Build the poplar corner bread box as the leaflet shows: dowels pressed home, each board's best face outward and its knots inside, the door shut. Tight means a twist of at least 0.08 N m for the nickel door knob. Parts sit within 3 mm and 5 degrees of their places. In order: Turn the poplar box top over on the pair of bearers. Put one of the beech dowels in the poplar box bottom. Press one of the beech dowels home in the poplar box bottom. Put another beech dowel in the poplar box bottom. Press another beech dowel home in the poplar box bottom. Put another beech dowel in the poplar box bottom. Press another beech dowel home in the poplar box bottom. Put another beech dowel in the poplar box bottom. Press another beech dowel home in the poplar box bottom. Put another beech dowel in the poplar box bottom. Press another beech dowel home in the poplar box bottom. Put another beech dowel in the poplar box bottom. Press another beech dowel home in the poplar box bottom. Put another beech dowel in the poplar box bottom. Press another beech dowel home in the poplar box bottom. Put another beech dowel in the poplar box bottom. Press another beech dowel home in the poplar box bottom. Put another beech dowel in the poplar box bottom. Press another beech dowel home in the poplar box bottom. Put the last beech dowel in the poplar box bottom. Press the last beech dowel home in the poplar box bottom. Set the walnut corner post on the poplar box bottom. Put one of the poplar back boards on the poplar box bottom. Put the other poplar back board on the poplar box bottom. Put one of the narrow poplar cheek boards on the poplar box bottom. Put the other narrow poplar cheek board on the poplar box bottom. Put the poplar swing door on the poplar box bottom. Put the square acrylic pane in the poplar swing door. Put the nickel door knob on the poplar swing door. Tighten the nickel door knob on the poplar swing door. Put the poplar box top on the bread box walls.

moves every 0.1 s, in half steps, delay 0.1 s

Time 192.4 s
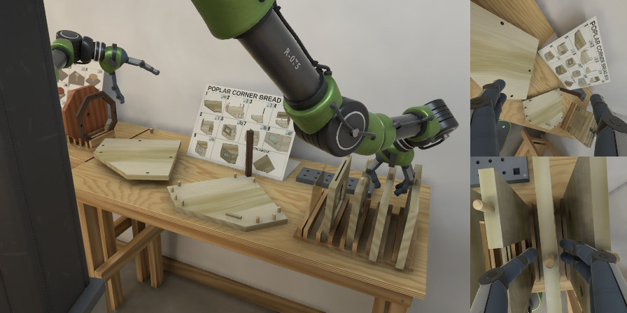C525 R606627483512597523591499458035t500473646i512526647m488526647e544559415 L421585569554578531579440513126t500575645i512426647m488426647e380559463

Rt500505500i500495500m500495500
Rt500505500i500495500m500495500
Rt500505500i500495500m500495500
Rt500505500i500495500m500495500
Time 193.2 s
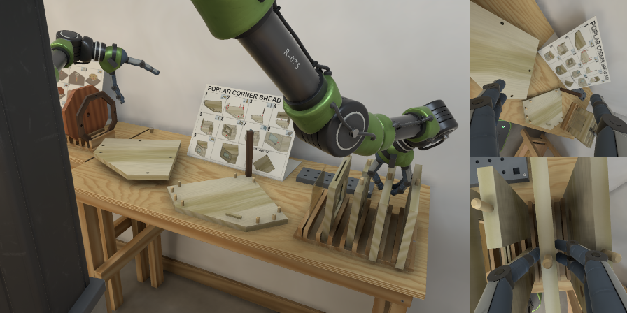C525 R606627483512597523591499458016t500483646i512516647m488516647e544559415 L421585569554578531579440513126t500575645i512426647m488426647e380559463

Rt500509496i500493497m500493497
Rt500515493i500489495m500489495
Rt500516493i500488495m500488495
Ri500487495m500487495
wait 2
R497486499
R497474499
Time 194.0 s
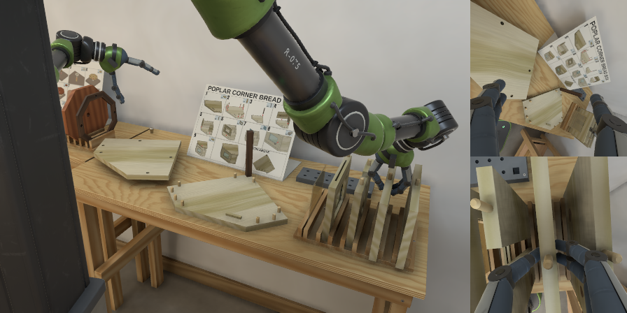C525 R606628483512597523591499458013t500485645i512516646m488516646e544559415 L421585569554578531579440513126t500575645i512426647m488426647e380559463

R498450501
R497428503501500497500
R496408512501500496500
R494390525499498492500
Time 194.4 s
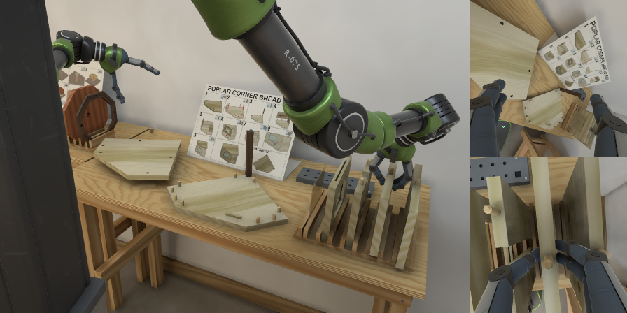C525 R607622484512597523591499458013t500485645i512516646m488516646e544560415 L421585570554578531579440513126t500575645i512426647m488426647e380559463

R491380543498498488500
R490372558497496486500
R483372569497496484500
R479372575496498482500
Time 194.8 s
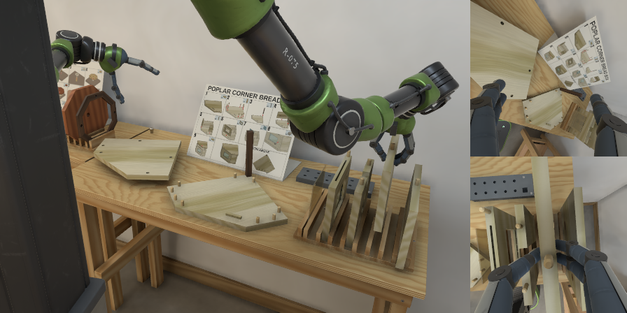C525 R606603491518596522591493459013t500485645i512516646m488516646e543557420 L421585569554578531579440513126t500575645i512426647m488426647e380559463

R465376579497498484500
R453382581497500486500
R434394581499502492500
R419408580501504496500
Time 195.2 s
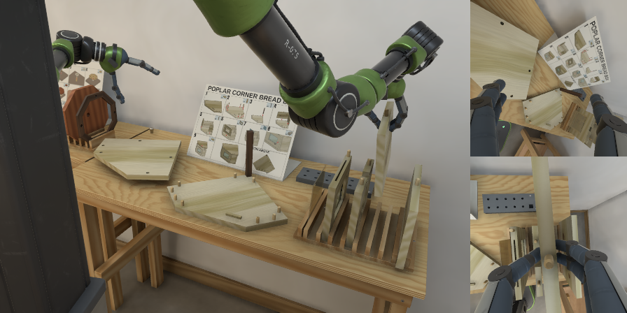C525 R603587502525595521590485460013t500485645i512516646m488516646e543554427 L421585570554578531579440513126t500575645i512426647m488426647e380559463

R402426577503506501500
R388442574504508507500
R376460569506510511500
R368470566506510511500
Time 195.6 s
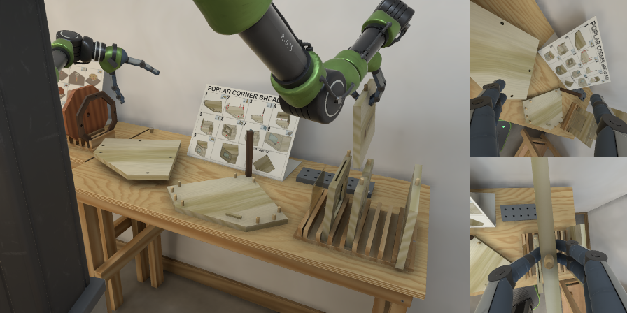C525 R589575515526594520589485457013t500485645i512516646m488516646e538551434 L421585570554578531579440513126t500575645i512426647m488426647e380559463

R364482560506512511500
R361488557504512511500
R358494554506512513500
R357496552506512511500
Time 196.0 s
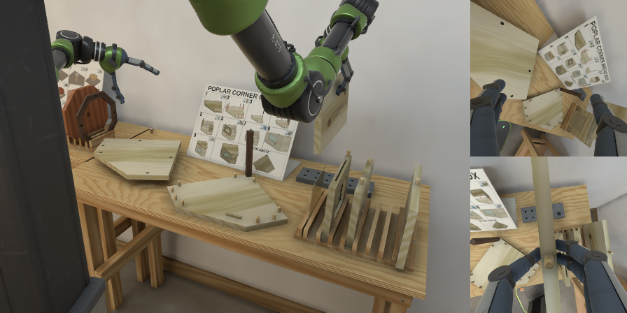C525 R569572526522595521587491452013t500485645i512516646m488516646e529553439 L421585570554578531579440513126t500575645i512426647m488426647e380559463

R357500550508512510500
R358504550507512508500
R358506550509512508500
R358508548509512508500
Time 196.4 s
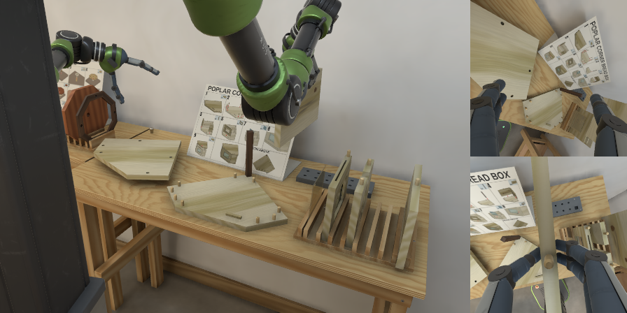C525 R547572535518596523584497446013t500485645i512516646m488516646e519556441 L421585570554578531579440513126t500575645i512426647m488426647e380559463

R357514546509512508500
R358516543509514508500
R360524541509516508500
R361532538508518506500
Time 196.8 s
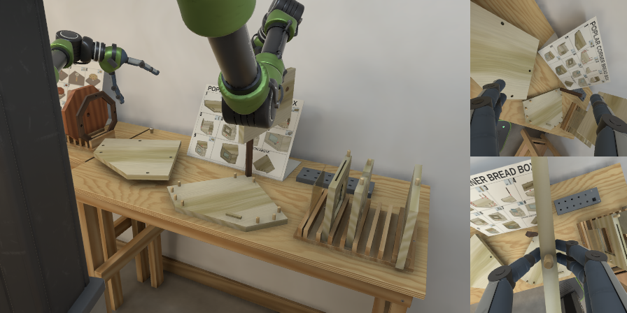C525 R525574543516595526580503440013t500485645i512516646m488516646e509559442 L421585570554578531579440513126t500575645i512426647m488426647e380559463

R364544535506520506500
R369556529506524504500
R374570521501528504500
R384582512499534503500
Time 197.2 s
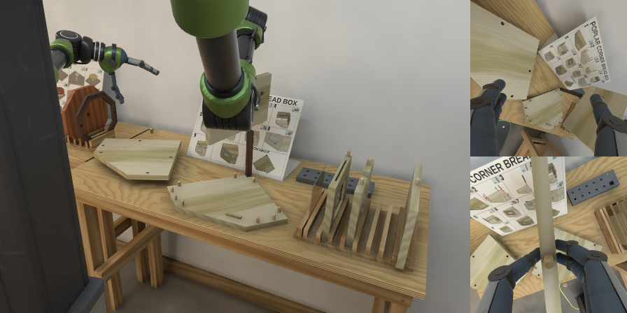C525 R503581550516595527573507432013t500485645i512516646m488516646e498561442 L421585570554578531579440513126t500575645i512426647m488426647e380559463

R395594502494540502500
R407606493490544501500
R423610484487546500500
R438608479487544498500
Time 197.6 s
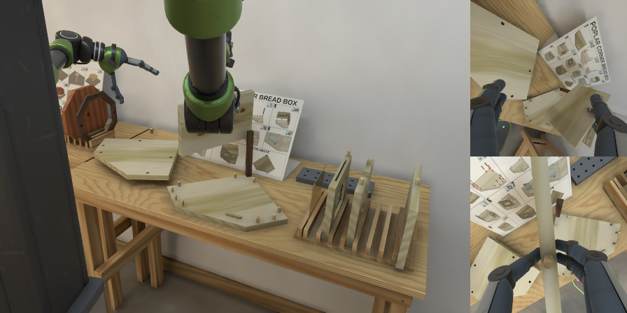C525 R486596551520596520557506418013t500485645i512516646m488516646e489562440 L421585570554578531579440513126t500575645i512426647m488426647e380559463

R455594479491538497500
R471578482492528496500
R485556488
R495536491497508499500
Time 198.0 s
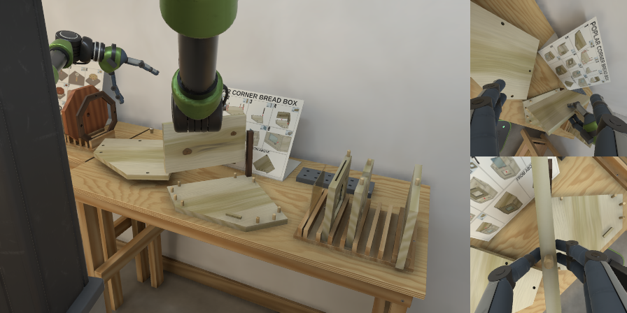C525 R478612549524597509538499408013t500485645i512516646m488516646e483562441 L421585570554578531579440513126t500575645i512426647m488426647e380559463

R498518494
hold
hold
hold
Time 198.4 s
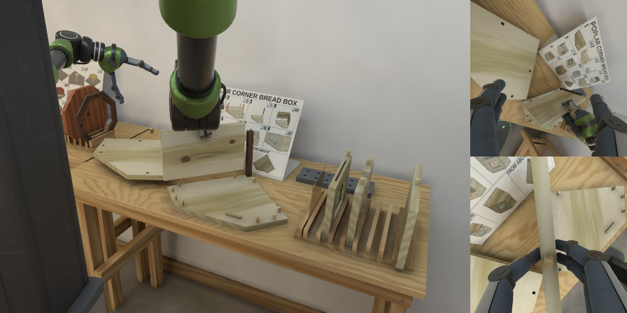C525 R477618548525597507535498406013t500485645i512516646m488516646e482561441 L421585570554578531579440513126t500575645i512426647m488426647e380559463

hold
hold
hold
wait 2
R505494496
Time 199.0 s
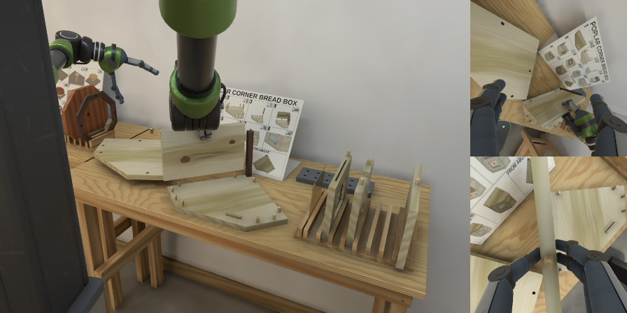C525 R477618548525597507535498406013t500485645i512516646m488516646e482561441 L421585570554578531579440513126t500575645i512426647m488426647e380559463

hold
hold
hold
hold
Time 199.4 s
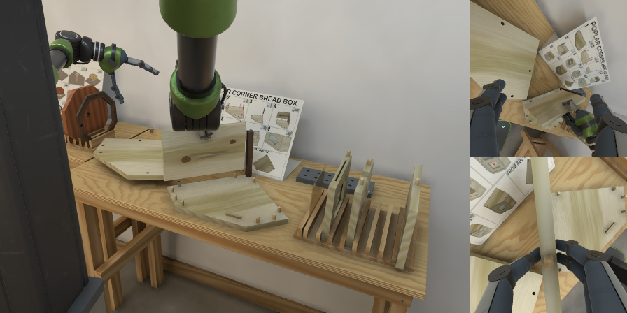C525 R477618548525597507535498406013t500485645i512516646m488516646e482561441 L421585570554578531579440513126t500575645i512426647m488426647e380559463

R503496497
R505498496
R508500497
R508502499
R511504501
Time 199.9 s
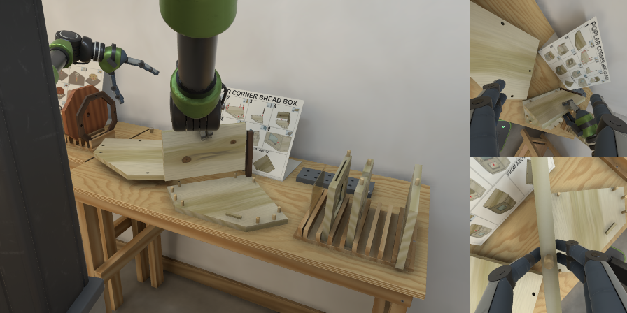C525 R478618548525597507535498406013t500485645i512516646m488516646e482561441 L421585570554578531579440513126t500575645i512426647m488426647e380559463

R511504501
R511504501502502499500
R508502499
hold
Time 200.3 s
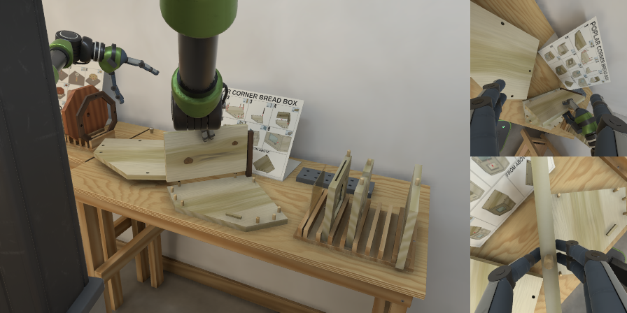C525 R479619549525597507535498406013t500485645i512516646m488516646e483561441 L421585570554578531579440513126t500575645i512426647m488426647e380559463

hold
hold
hold
hold
hold
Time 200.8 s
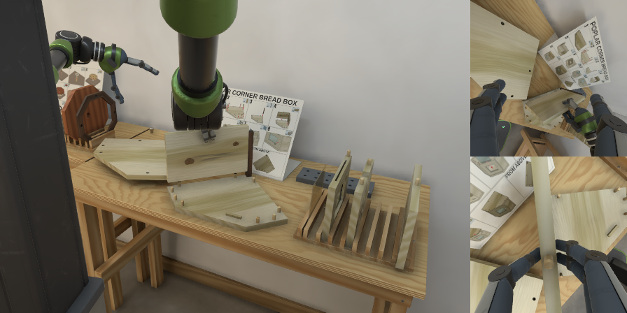C525 R480620549525596508534498406013t500485645i512516646m488516646e483561441 L421585570554578531579440513126t500575645i512426647m488426647e380559463

hold
R501496497
R501498497
R501500496
R501504496
R501508496
R499510496
